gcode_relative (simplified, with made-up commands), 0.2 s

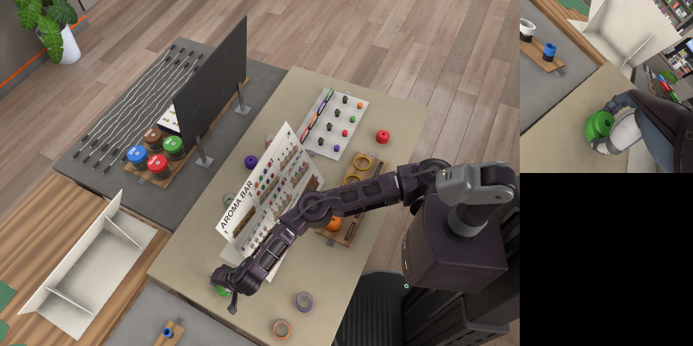R 623 86 24, 0 0 -100, 93 -36 0, 43, tips 13 13 104, 20 69 105, 5 69 105, -8 35 51, -18 34 46. Base. Camera 370 405 1201, 14 -53 -83, -99 -14 -8

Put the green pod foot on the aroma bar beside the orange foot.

G91 G1 X-0.5 Y-0.3 Z13.5 A0.0 B0.0 C0.0 S28.8
M100 (thumb) 0.0 2.7 -0.1
M100 (index) -0.1 -1.9 -0.3
M100 (middle) 0.0 -1.0 0.0
M100 (ring) 0.1 0.6 -1.2
M100 (little) -0.2 -0.1 -0.9
